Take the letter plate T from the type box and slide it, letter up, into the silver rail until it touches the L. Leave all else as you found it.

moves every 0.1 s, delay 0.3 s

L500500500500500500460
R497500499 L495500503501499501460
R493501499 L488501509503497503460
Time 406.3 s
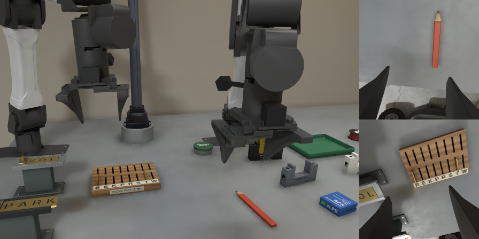C518 R456548395501600500598499518075 L529556367499600499599501516075

R485501496 L476504515506496505475
R477500493 L461508520508495507500
R468499489 L447512524510494509500
R460498487 L437516527512494510500
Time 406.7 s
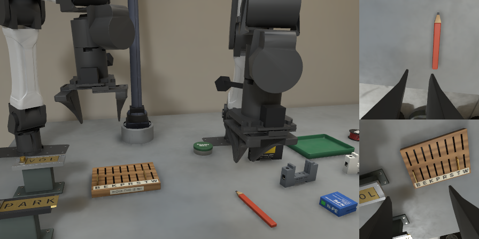C518 R456549395501600500599499517075 L529556367498600500599502517028

R454499486 L433517530513493511500
R449500485 L432517532513493511500
R448500485 L432516533514493510500
R449500484 L433512534514494510500
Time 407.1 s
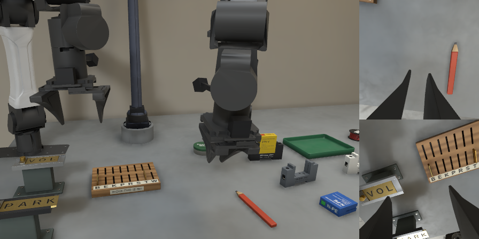C518 R446549392500600500599500514075 L514560375492599511598506518022

R453500486 L435511533514494510500
R458500488 L437511532514495509500
R466500491 L445511528512495508500
R474500493 L457512521509496506500
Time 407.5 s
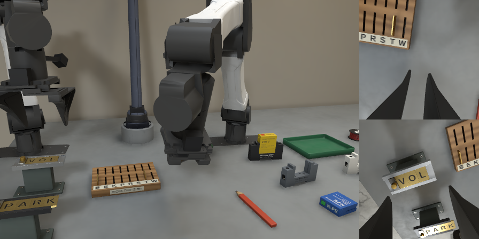C518 R430549387500600500599500512075 L495565385484596524597511521022

R483500495 L471510514506497504500
L484508506
L492505502
L496503500501499501500
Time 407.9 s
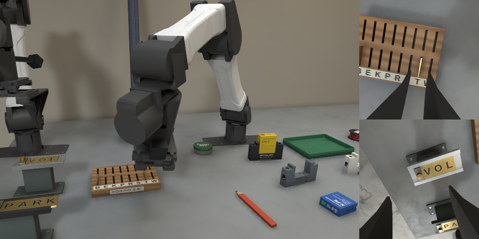C518 R420549384500600500599500514075 L482568394479592534596514523022

hold
hold
L499501499
L503503501502500499500
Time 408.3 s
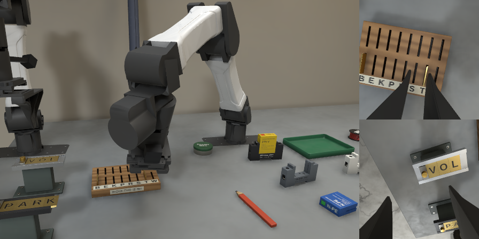C518 R418549384500600500599500517075 L479569395477591536596515524022

L508506502504502498500
L510514499
L511521496503503498500
L508522496
L505520498500502499500
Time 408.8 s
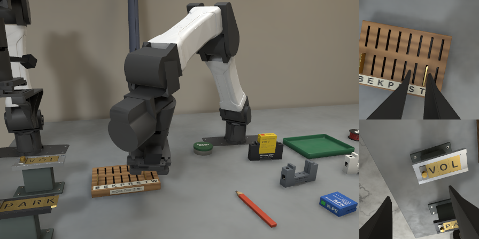C518 R418549384500600500599500517075 L479570395477590537596514525022

hold
L501509499499501500500
hold
hold
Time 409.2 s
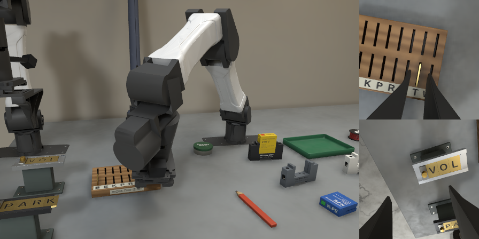C518 R418549384500600500599500517075 L481575395480589540596511524022

hold
hold
L501503499499501499478
hold
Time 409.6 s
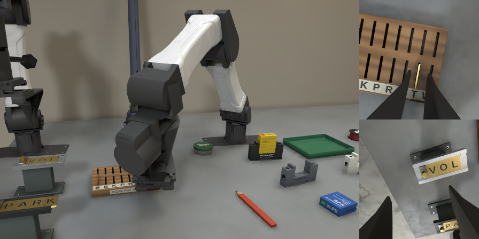C518 R418549384500600500599500517075 L482577395480589540596511524022

hold
L501503498
hold
hold
L502498501501501499500
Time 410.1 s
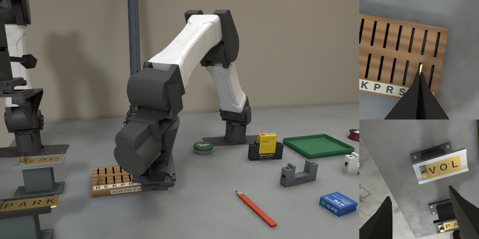C518 R418549384500600500599500517075 L481577395480589540596511524001

L503493504502501499500
L500487504502501502500
L496482502501500506500
L488478496496499515500
L480475490490498524500
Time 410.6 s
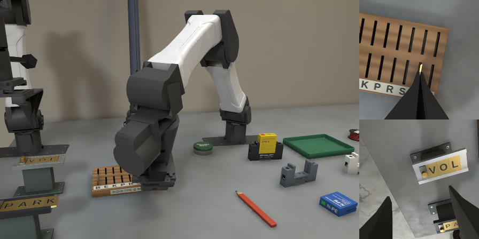C518 R418549384500600500599500517075 L481576395480589540597511524001

L472473487486496532500
L467473484483495537500
L464473482481495540500
L464472481480495542500
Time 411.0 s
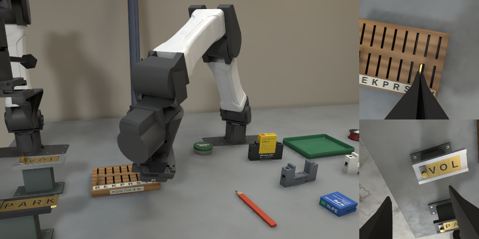C518 R418549384500600500599500517075 L480571395471588537595521525001

L464472480479495542500
L463471480479494543500
L461470481478495544500
L460468482477495544500
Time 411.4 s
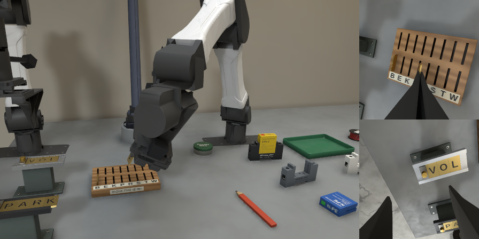C518 R418549384500600500599500517075 L474566393446580525584549525001

L462465485476496545500
L465462487475496545500
L468461492475497546500
L471461495475496545500
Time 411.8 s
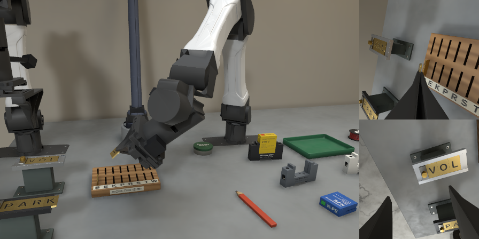C518 R418549384500600500599500517075 L466562392420560510560577519001

L473466497478496543500
L475473499482495539500
L477482499487495530500
L480490499492496521500
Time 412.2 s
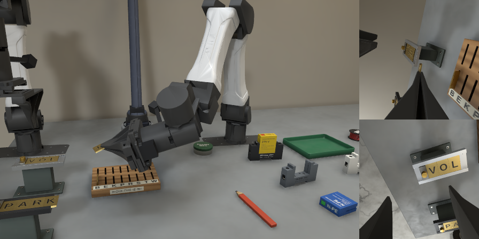C518 R418549384500600500599500517075 L457560391404526496526596507001

L485495497496497512500
L491501497500498505500
L495502497502499502500
hold
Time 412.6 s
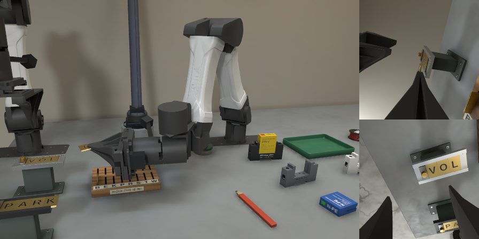C518 R418549384500600500599500517075 L451560392400502492502600500001

L499501498
hold
hold
L496501497499499500500
